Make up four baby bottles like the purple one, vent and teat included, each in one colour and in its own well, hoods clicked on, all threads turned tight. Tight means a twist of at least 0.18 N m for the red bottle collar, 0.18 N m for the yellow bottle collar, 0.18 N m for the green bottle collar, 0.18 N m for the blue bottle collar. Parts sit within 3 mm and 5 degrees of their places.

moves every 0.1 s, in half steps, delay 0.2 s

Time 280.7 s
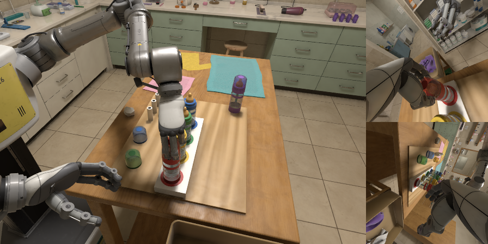C540 R461611318589542481514516598078t511504634i524598635m506598635r488599632e344568253 L495616364512599501494500600047t513482634i526418635m506420635r489453560e455554469

L497500503500498500500t500499500i500499500
L497498503t500501500i500498500m500498500
L497482503t499505500i500494500m500494500r500501502
L497460503t499508499i500490500m500489500r500502505
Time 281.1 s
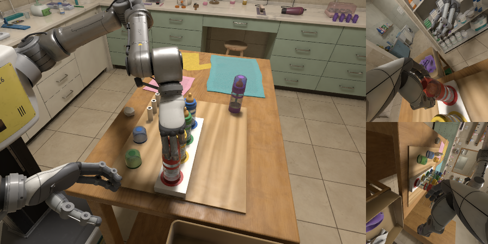C540 R461611318589542481514516598078t511504634i524598635m506598635r488599632e344568253 L495617364512599501494500600051t513484634i526417635m507418635r489453560e455553469

L492434507t499508500i500489500m500489500r500501506e490474498
L481418511500500503500t499507500i499491500m500491500r500501506e484466506
L453440528500500506500r500501506e479470528
L423486545501500507500t500501500i499499500m500498500e479484552
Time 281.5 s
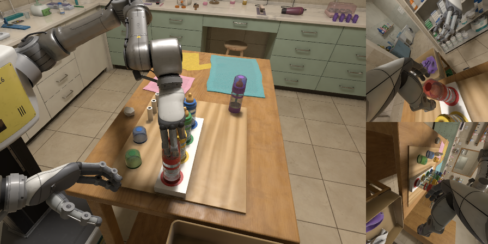C540 R461611318589542481514516598078t511504634i524598635m506598635r488599632e344568253 L494607365512599501494500600069t512492634i526406635m507407635r489455566e452548471

L420534548499500508500i500501500r500501503e484500556
L430568542499500508500e494514545
L438588538499500508500e500524537
L439592537501500507500e502526533
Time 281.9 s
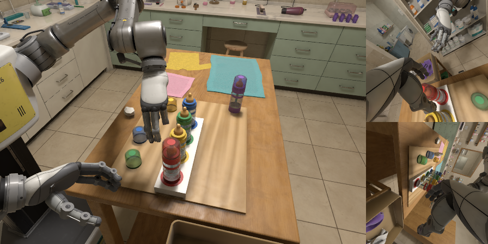C540 R461611318589542481514516598078t511504634i524598635m506598635r488599632e344568253 L479606373507600500494500600074t511494634i525404635m507404635r489456571e448546482

L438592535501500507500e504528529
L439588534498502507500e505532525
L453578528498502507500
L469562519
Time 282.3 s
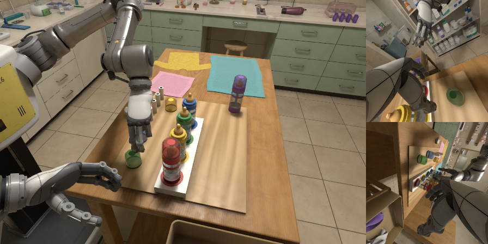C540 R461611318589542481514516598078t511504634i524598635m506598635r488599632e344568253 L467626380503600500493500600074t511494634i526404635m507404635r489456571e449552489

L484536509
L493514504
hold
hold
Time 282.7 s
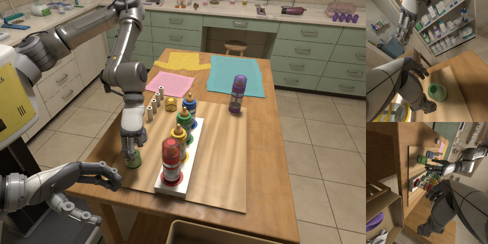C540 R461611318588542481514516598078t511504634i524598635m506598635r488599632e344568253 L461637383500600500494500600074t511494634i526404635m507404635r489456571e450557491

L498516501t500499500i500501500m500501500
L499534498t501495500i500505500m500505500
L499542498
L497540500t501495500i500505500m500505500
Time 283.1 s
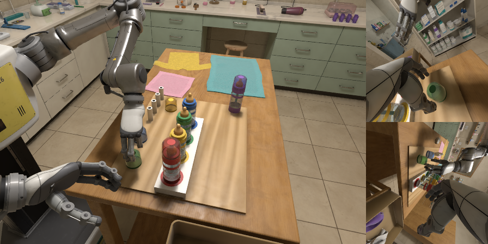C540 R461611318589542481514516598078t511504634i524598635m506598635r488599632e344568253 L461641383500600500494500600072t511493634i526405635m507405635r489456571e451559491

L497530503t501495500i500505500m500505500
L497520503500498500500t501495500i500505500m500505500
L498510501i500505500m500505500
Lt501496500i500505500m500505500
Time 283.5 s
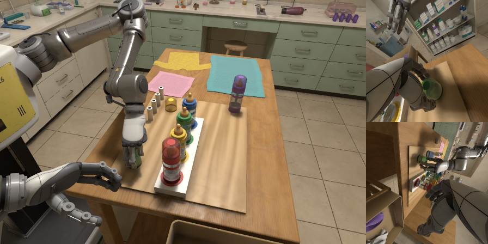C540 R461611318589542481514516598078t511504634i524598635m506598635r488599632e344568253 L461648383500600500494500600058t513486634i526412635m507412635r489456571e453565490

Lt501496500i500505500m500505500
Li500505500m500505500
Lt500501500i500499500m500505500
Li500499500m500505500
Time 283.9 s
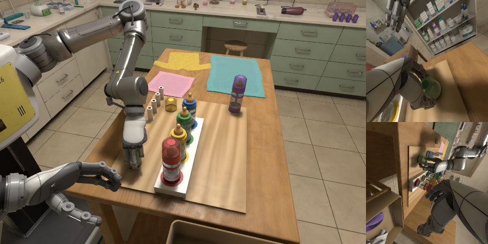C540 R461611318589542481514516598078t511504634i524598635m506598635r488599632e344568253 L461649383500600500493500600051t513484634i526416635m507417635r489456571e453565490

Lt501489499i499505499m500504499r500500499
L498496501t502475496i499512498m500508497r500500497
L505476506t503465492i499517497m500513495
L516450510503500500500t503469492i499515497r500500497e485452497
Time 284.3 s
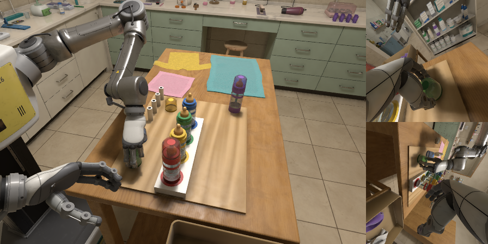C540 R461611318589542481514516598078t511504634i524598635m506598635r488599632e344568253 L461648383500600500493500600048t513482634i525418635m507419635r489456570e453565490

L537432518506500500500t503469492i498517497m499516495r500500497e479438497
L552422527508500501500t502470492i498517497r500500497
L560418530508500501500t502471493r500500497
L561420532508500501500t502470492r500499497
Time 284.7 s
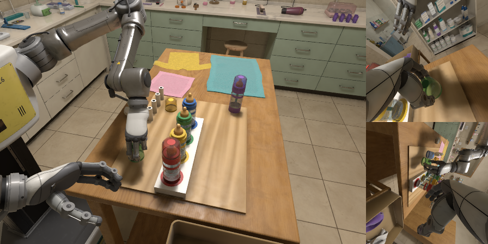C540 R461611318589542481514516598078t511504634i524598635m506598635r488599632e344568253 L467638386500600503493497600044t514479634i526419635m507420635r489456567e449554491

L563420533510500499500t502470492r500499497
L563418533511500501500t502469492m500514496r500499497
L561418532511500501500t502469492e498482486
L561420532510500499500t502469492r500499498e500480479
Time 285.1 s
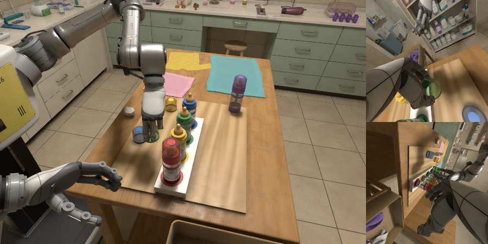C540 R461611318589542481514516598078t511504634i524598635m506598635r488599632e344568253 L482619394499600509493490599044t514480634i526419635m507421635r489455562e446550492

L566424533510500499500t502469492e503486473
L568436534510500499500t502469492r499498499e509492468
L568472534511500501500t502469492
L561514532511500501500t502469492
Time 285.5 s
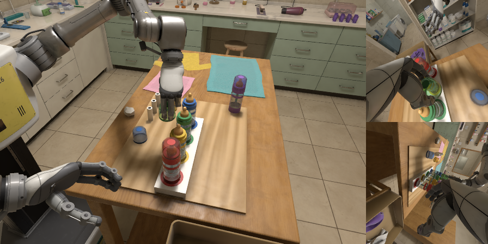C540 R461611318589542481514516598078t511504634i524598635m506598635r488599632e344568253 L494604400499599515494485599044t514480634i526419635m507421635r489454561e446547488

L537542521t502469492
L512546508t502469492
L500530503t502469492
Lt502469492
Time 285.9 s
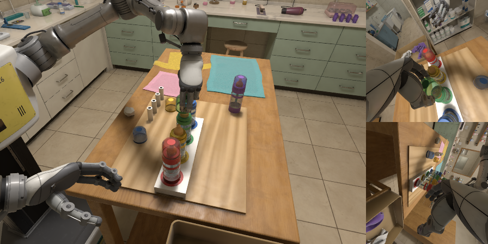C540 R461611318588542481514516598078t511504634i524598635m506598635r488599632e344568253 L505609405498598520494479598044t514480634i526419635m507421635r488453560e450551485

Lt502469491
Lt502468491
Lt502468491
L497500500t502468491
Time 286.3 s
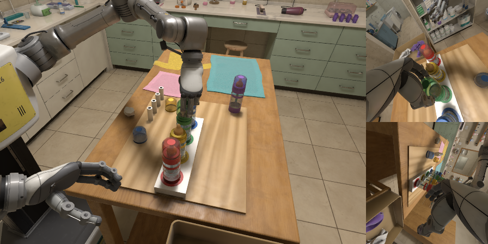C540 R461611318589542481514516598078t511504634i524598635m506598635r488599632e344568253 L505611405498598521494479598046t513481634i526419635m507420635r488453560e450552486

L499502498t502468491
L499506498t502468491
L498508501t502467491
L497506503t502467491
L498504504t502467492
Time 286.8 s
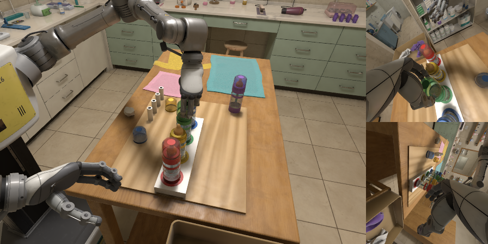C540 R461611318589542481514516598078t511504634i524598635m506598635r488599632e344568253 L505612405498598521494479598046t513482634i526419635m507420635r488453560e450552485

L498502507t502467492
L498502510t502467491
L496500511496500498500t502467491
L496500511492500499500t502467491
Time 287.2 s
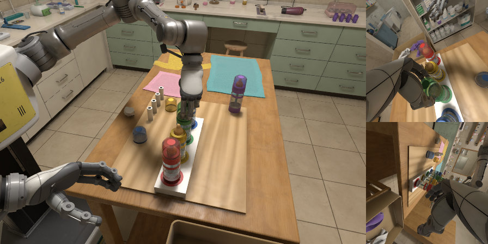C540 R461611318589542481514516598078t511504634i524598635m506598635r488599632e344568253 L505613405498598521494479598046t513482634i526419635m507420635r488453560e450553486

L496500514486500499500t502467491e494508524
L498502513480500499500t502467491e492514531
L498504510477500498500t502467491e492516531
L497506508480500499500t502467491e495522528
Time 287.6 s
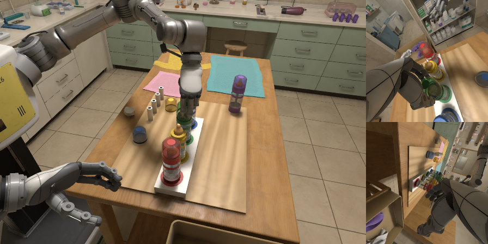C540 R461611318589542481514516598078t511504634i524598635m506598635r488599632e344568253 L505613408499599511494489599046t513482634i526419635m507420635r488453560e448554492

L497506505487500500500t502467491e499518517
L498504501493500501500t502467491
Lt503467491
Lt503467491
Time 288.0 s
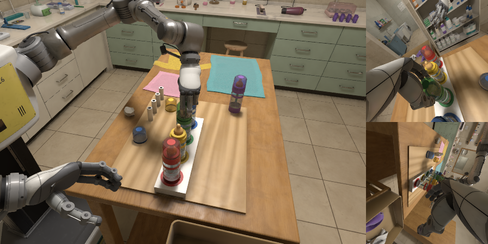C540 R461611318589542481514516598078t511504634i524598635m506598635r488599632e344568253 L505615408500600501494499600046t513482634i526419635m507420635r488453560e447557497

L498498501t503467491
Lt503467491
L498500501499500498500t503465490i498518496m499516495
L497506500t504460488i498520495m499518494
L497516500t504459487
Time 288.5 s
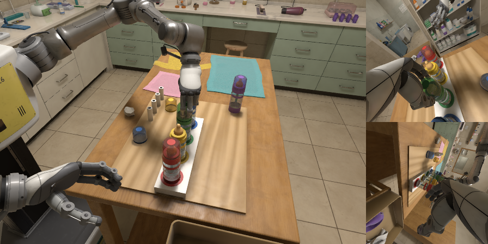C540 R461611318589542481514516598078t511504634i524598635m506598635r488599632e344568253 L505615408500600500494500600046t513482634i526419635m507420635r488453560e447557497

L496522501t504459487i497521495
L497528503t504459487
L498532501t504459487m499519493
L498536501t504460487
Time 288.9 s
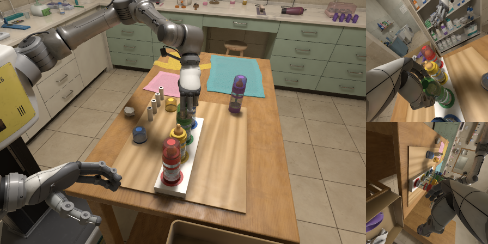C540 R460611318589542481514516598078t511504634i524598635m506598635r488599632e344568253 L505616408501600499494501600046t513482634i526419635m507420635r488453560e447558498

Lt504459488
Lt504459488
L498524504t504458488m500517495
L498514504t504458488
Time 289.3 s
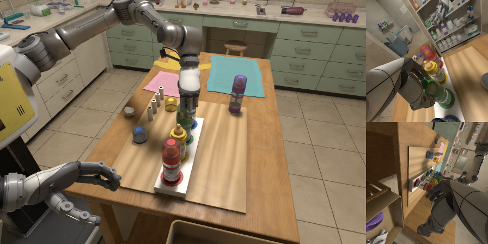C540 R460611318589542481514516598078t511504634i524598635m506598635r488599632e344569253 L505617407501600499494501600046t513483634i525420635m506422634r488453560e448559497

L498506504t504458488
L498498504t504458488
L498498504t504459488m500518494
Lt504459488
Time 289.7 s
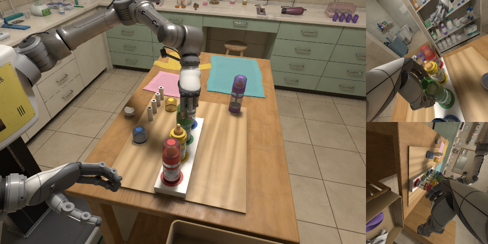C540 R461611318588542481514516598078t511504634i524598635m506598635r488599632e344569253 L505616408500600500494500600046t513482634i525419635m506421635r488453560e447559497

Lt504459487
Lt504459487
Lt503465491i499518497m500516495
Lt501485498i499507499m500507498
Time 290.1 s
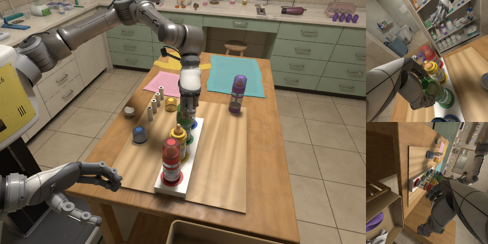C540 R461611318589542481514516598078t511504634i524598635m506598635r488599632e344568253 L505616408500600499494501600047t513482634i526419635m507421635r488453560e447559498

L497498503502502499500t500501500i499500500m499500500
Li499499500m500499500
L498500501501498502500i500499500e502494490
Lt500499500i500499500m500499500
L497496500t500501500i500498500m500498500
L497480500t499505500i500494500m500494500r500501502
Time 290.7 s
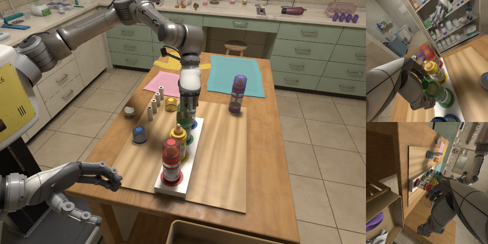C540 R461611318589542481514516598078t511504634i524598635m506598635r488599632e344568253 L505616408500600500494500600051t513485634i525417635m507419635r488453560e447558497

L496460501t499507500i500491500m500490500r501502506
L487436503t499508500i500489500m500489500r501503507
L473424505t499506500i500491500m500491500r501502507
L446456507i500495500r500501505e477476522
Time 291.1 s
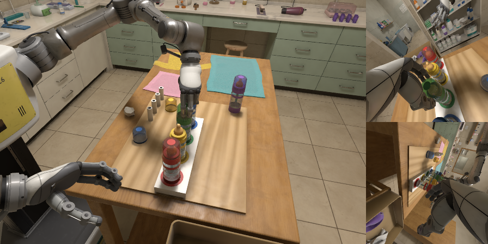C540 R461611318588542481514516598078t511504634i524598635m506598635r488599632e344568253 L505611408499600500493500600063t512490634i525410635m506411635r489455564e446555498

L420510511i500499500r500500504e470490542
L410552512e469502547
L414570513r500500501e474510543
L415576512
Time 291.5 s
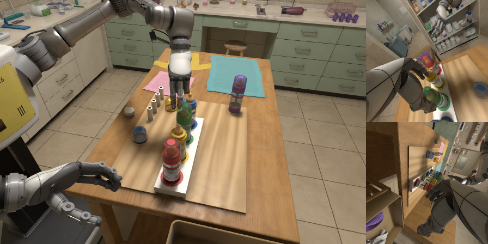C540 R461611318589542481514516598078t511504634i524598635m506598635r488599632e344568253 L492606410500600500493500600074t511494634i525403635m506404635r489456571e439552506

L417578511
L417578511
L418578512
L435568511e493516516
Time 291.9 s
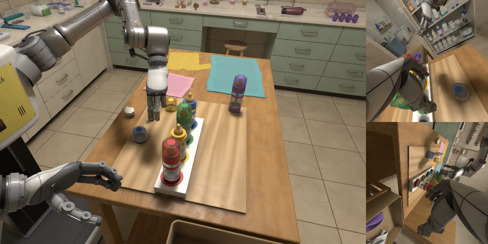C540 R461611318589542481514516598078t511504634i524598635m506598635r488599632e344568253 L474623412500600500493500600074t511494634i525404635m506404635r489456571e435555514

L457556505e501512504
L480534501
hold
L498500501
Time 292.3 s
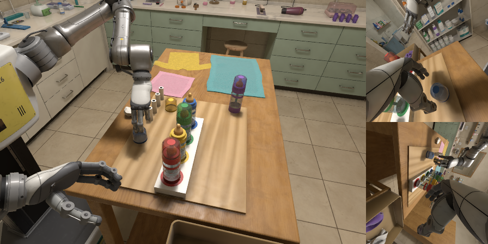C540 R461611318589542481514516598078t511504634i524598635m506598635r488599632e344569253 L462637414500600500493500600074t511494634i525404635m506404635r489456571e433558517

hold
L497500500t500499500m500501500
L497514500t501496500i500504500m500505500
L497530500
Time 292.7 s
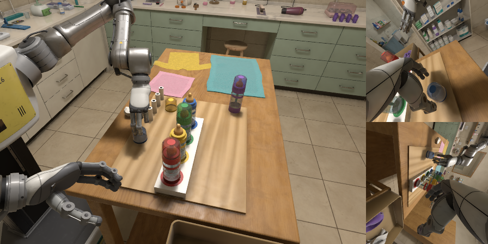C540 R461611318589542481514516598078t511504634i524598635m506598635r488599632e344568253 L462637414500600500493500600074t511494634i525404635m506404635r489456571e434558517

L497540500t501496500i500505500m500505500
L497540500t501496500i500505500m500505500
L497532500t501496500i500505500m500505500
L498524501t501496500i500505500m500505500
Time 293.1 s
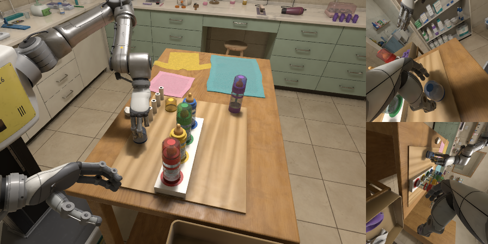C540 R461611318588542481514516598078t511504634i524598635m506598635r488599632e344568253 L462645413499600500494500600064t512490634i525409635m506410635r489456571e436562516

L498512501t501496500i500505500m500505500
Lt501496500i501505500m500505500
Lt501496500i501505500m500505500
Lt501496500i500505500m500505500
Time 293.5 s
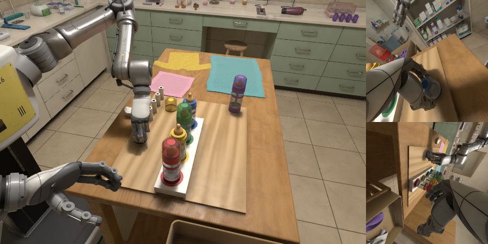C540 R461611318589542481514516598078t511504634i524598635m506598635r488599632e344568253 L462649413499600500494500600054t513486634i525415635m506416635r489456571e437564515

Lt500501500i500505500m501500500
Lt500497500i500502500m500501500
Lt501484498i499506499m500507498r500500498
Lt502471494i498511497m499513496r500500497
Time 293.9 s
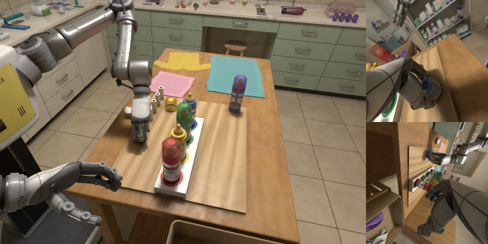C540 R461611318589542481514516598078t511504634i524598635m506598635r488599632e344568253 L462648413500600500494500600051t513485634i526419636m507419636r489456571e437564515

L504478502t503467492i498515496m500515495r500500497
L512452505502498499500t502469493r500500497
L532430509504492499500t502469492i499517496m500516495r500500497e489466496
L551418514507488502500t502469493i499517497r500500497
